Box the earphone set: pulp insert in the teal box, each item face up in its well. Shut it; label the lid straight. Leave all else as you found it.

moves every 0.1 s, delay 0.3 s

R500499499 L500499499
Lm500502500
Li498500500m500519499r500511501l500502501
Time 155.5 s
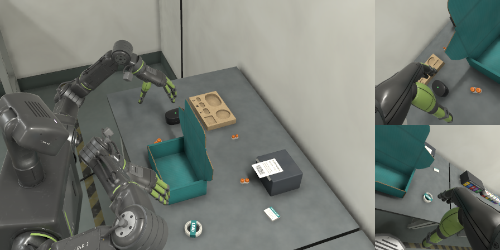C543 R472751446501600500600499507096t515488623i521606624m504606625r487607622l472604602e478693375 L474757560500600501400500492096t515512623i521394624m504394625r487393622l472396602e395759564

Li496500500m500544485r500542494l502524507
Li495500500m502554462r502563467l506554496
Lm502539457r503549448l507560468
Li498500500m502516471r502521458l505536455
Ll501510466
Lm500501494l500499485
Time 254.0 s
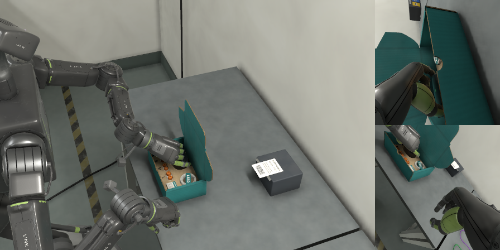C543 R484762428500600498571501570007t515531624i515562625m506544574r490540566l479539559e417754374 L494784515545571553424500565052t515499624i515409625m506455563r490458556l478458551e430745578

hold
hold
L500499501
L500499501500501500500
L500498502
L500498502500501500500
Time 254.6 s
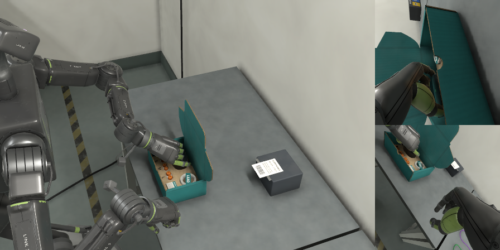C543 R484762428500600498571501570007t515531624i515562625m506544574r490540566l479539559e417754374 L494784516545571553424500565052t515498624i515409625m506455563r490458556l478458551e429745578

L500498501500501500500
L500498501500501500500
hold
hold
L499499501
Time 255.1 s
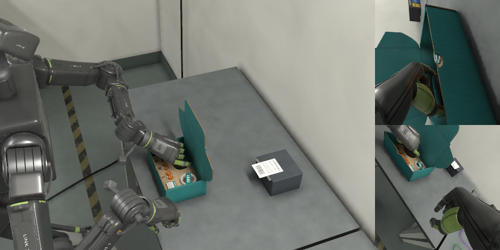C543 R484762428500600498571501570007t515531624i515562625m506544574r490540566l479539559e417754374 L494784516546572553425500566052t515498624i515409625m506455563r490458556l478458551e429744579

hold
Lt500494501i500506501r500499500
Lt500498500i500502500
L500498500t500501500i500499500r500501500
L500497500t500503500i500497500r500501500
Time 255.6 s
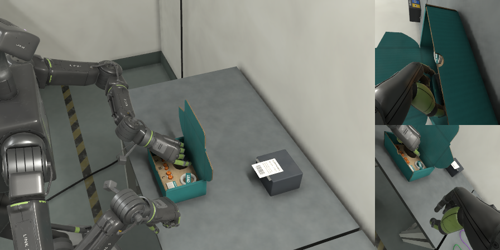C543 R484762428500600498571501570007t515531624i515562625m506544574r490540566l479539559e417754374 L494784516546572552425500566052t515498624i515409625m506455563r490458556l478458551e429744579

Lt500503500i500497500
L499498500
Li500499500m500501505r500502502l500501503
Li500499500m500501506r500501506
Lm500500506r500500505l501503504
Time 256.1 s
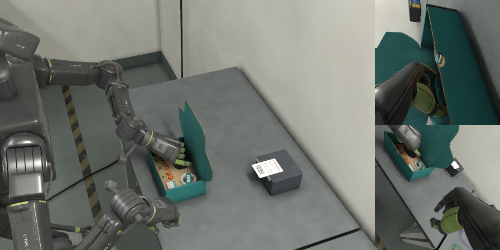C543 R484762428500600498571501570007t515531624i515562625m506544574r490540566l479539559e417754374 L495784516546571552425500566056t515502624i515406626m506455563r490458556l478458551e429744579

R501498502t500494500i500507500 L499497500i500499500m500500506r500500503l501502503
R510497506503502502500t500482500i500519500 L498490499m500501505r500500502l501501503
R522495512506503505500t500471500i499529500 L496482496m500501504r500500502
R533493518509505508500t500473500i499526500 L492475492499499501500r500500502l500500502
R540493521511506509500i500515500 L489472491498498502500r500500502e508487494
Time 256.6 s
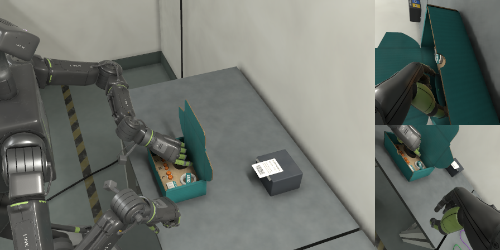C543 R484762428500600499571501570009t515530624i515564625m506544574r490540566l479539559e417754373 L495783516546571552425500566057t515502624i515404625m506456570r490459562l479461556e429744579

R541494525512507509500e539491515 L489479501494494503500r500500502l500500502e504491500
R538495529512507509500 L490489511490489505500
R533498537513507509500 L492495513488487506500
R528501541513507508500 L494496509488488506500
R520504544513507508500 L495497507488488505500
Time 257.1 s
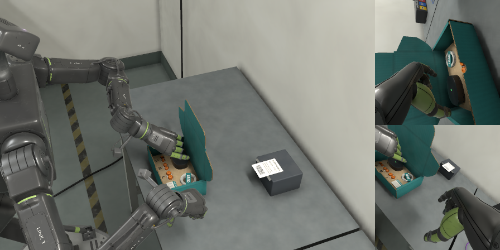C543 R502760438486598516578501563058t515497624i515596626m506544574r490540566l479539559e434745375 L491772513542575551422501563057t515502624i515404625m506457574r490460565l479461559e432739578

R512506545513506508500 L496496507488487505500
R503507540511505506500 L495497507488487505500
R498506531508505504500 L495497507488488505500
R497503518504503502500 L495497507488488505500
R498500506 L495497507488488505500
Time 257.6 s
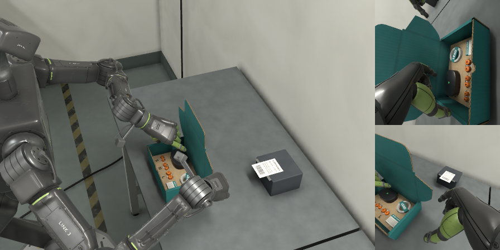C543 R515761460473587541585501553058t515497624i515596626m506544574r490540566l479539559e450753393 L487771518523589539409504542057t515502624i515404625m506457574r490459566l479461560e429742580

L496497507489488505500
L496497507488488504500
L496498508488488503500
L495498508488488503500
L496498508487488502500
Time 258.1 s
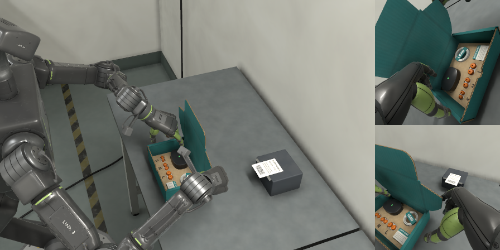C543 R515763469472583548587501549058t515497624i515596626m506544574r490540566l479539559e450757397 L484770521507598521402502519057t515502624i515404625m506457574r490459566l479461560e426746582

L497499508487487500500
L497499508487487499500e488509508
L497499508487488499500
L497500509487488499500
L497500508488488498500
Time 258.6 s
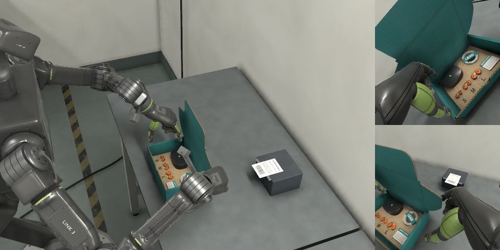C543 R515763469472583549587501549058t515497624i515596626m506544574r490540566l479539559e450757397 L483770524501600497400501495057t515502624i515404625m506457574r490459566l479461560e421752585

L497500508488488498500
L497500507488488498500
L498500505493493499500
L499499501498498500500
hold
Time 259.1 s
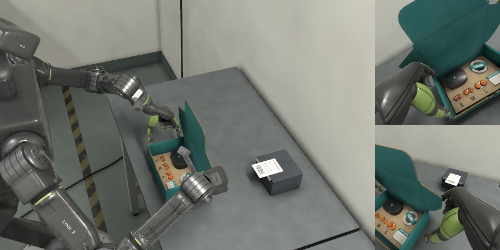C543 R515763469472583548587501549058t515497624i515596626m506544574r490540566l479539559e450757397 L482770527507596474404500472057t515502624i515404625m506457574r490459566l479461560e414758588

L499499500
L499500501
L498506501
R497499500 L498513501
R489499496 L499514501
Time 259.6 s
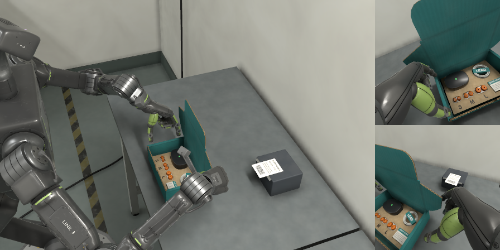C543 R515763469472583548587501549058t515497624i515596626m506544574r490540566l479539559e450757397 L482770528509594468406498466057t515502624i515404625m506457574r490459566l479461560e412760588

R481499492 L499511500
R476499492 L498508500
R475499496
R475498502501500499500 Li499499500
R475498508502500497500
